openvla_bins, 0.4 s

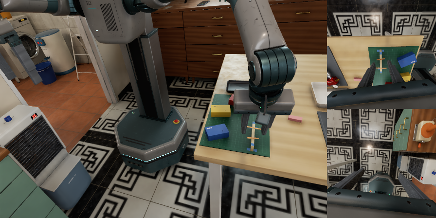R -444 -100 641, 16 78 61, -89 -16 43, 128. L 273 61 613, 22 56 80, -96 -2 28, 44. Camera 1302, -16 -78 -61

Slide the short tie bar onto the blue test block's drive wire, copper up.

128 128 128 128 128 128 255 130 136 134 128 127 127 89
